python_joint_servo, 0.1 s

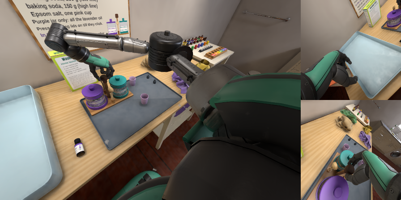R joints 97 24 -90 71 64 -116 134, 585 -195 162, 2 1 -100, -5 -100 -1, 29, tips 15 25 124, 24 68 125, 6 69 125, -10 43 56, -22 41 51. L joints -6 76 46 120 89 -89 7, 408 386 298, -1 -1 -100, -97 26 1, 29, tips 15 -17 124, 15 -78 125, 6 -44 74, -10 -40 66, -22 -39 59. Torso joints 242. Base. Head -42 42. Camera 118 -55 493, 46 -50 -74, -66 -74 9
right.servo_j([1.691, 0.421, -1.564, 1.246, 1.111, -2.030, 2.346])
right.gripper.move(0.029)
right.move_thumb(0.015, 0.025, 0.124)
right.move_index(0.024, 0.068, 0.125)
right.move_middle(0.006, 0.069, 0.125)
right.move_ring(-0.010, 0.043, 0.056)
right.move_little(-0.022, 0.041, 0.051)
left.servo_j([-0.103, 1.319, 0.805, 2.092, 1.555, -1.547, 0.127])
left.gripper.move(0.029)
left.move_thumb(0.015, -0.017, 0.124)
left.move_index(0.015, -0.078, 0.125)
left.move_middle(0.006, -0.044, 0.074)
left.move_ring(-0.010, -0.040, 0.066)
left.move_little(-0.022, -0.039, 0.059)
torso.move(0.242)
base.move(0.000, 0.000, 0.000)
head.move(-0.733, 0.734)

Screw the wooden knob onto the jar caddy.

right.servo_j([1.693, 0.421, -1.566, 1.248, 1.115, -2.030, 2.349])
right.gripper.move(0.014)
right.move_thumb(0.016, 0.040, 0.120)
right.move_index(0.023, 0.061, 0.123)
right.move_middle(0.006, 0.062, 0.123)
right.move_ring(-0.010, 0.044, 0.055)
right.move_little(-0.021, 0.041, 0.051)
left.servo_j([-0.103, 1.315, 0.807, 2.093, 1.555, -1.549, 0.126])
